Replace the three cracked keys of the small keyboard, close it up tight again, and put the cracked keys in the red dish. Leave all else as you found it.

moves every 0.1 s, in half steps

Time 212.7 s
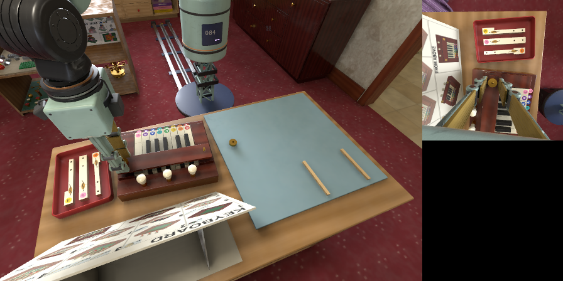C551 R443611327500600501473500596036e465470428

R500500500500418500500
R500500500500418500500
R500500500500418500500
R500500500498418500500
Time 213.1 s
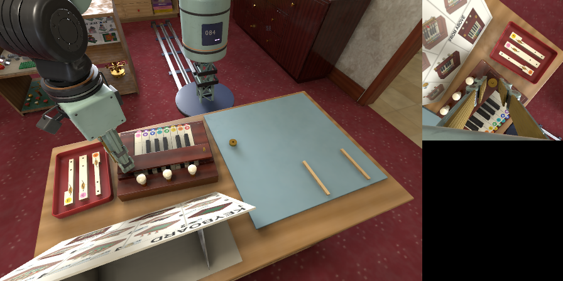C551 R443611327500600501423500563036e465470428

R500500500498428500480
R498500500500462500500
R500500500500504500500
R500500500500546500500
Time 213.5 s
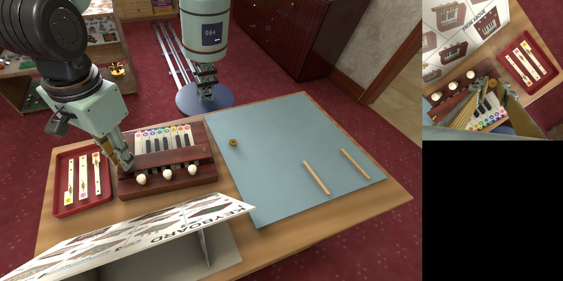C551 R442611327500600500413500549027e465470428

R500500500500572500500
R500500500500582500500
R500500500500584500500
R500500500500582500500
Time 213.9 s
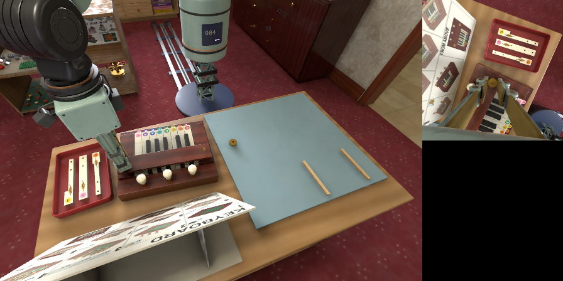C551 R443611327500600500456500590026e465470428

R500500500500582500500
R500500500500582500500
R500500500500584500500
R500500500500584500500
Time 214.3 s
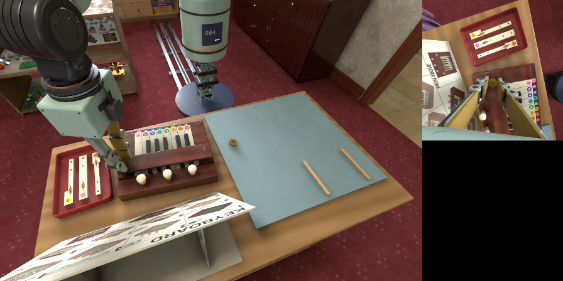C551 R443611327500600500517500599026e465470428

R500500500500582500500
R500500500500582500500
R500500500500582500500
R500500500500582500500
